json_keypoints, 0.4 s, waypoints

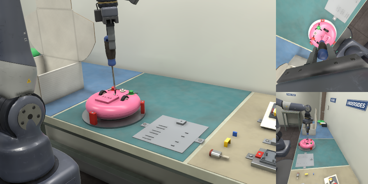R 428 -8 247, -1 -3 -100, -69 -73 3, 33. Base. Camera -317 -677 464, 74 57 -36, 59 -80 -5
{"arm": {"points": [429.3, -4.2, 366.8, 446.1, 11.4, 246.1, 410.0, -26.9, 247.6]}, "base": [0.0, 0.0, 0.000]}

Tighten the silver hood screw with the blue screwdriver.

{"arm": {"points": [430.1, -9.0, 357.6, 446.2, -12.1, 236.8, 402.8, -7.5, 238.8]}, "base": [0.0, -0.1, 0.000]}
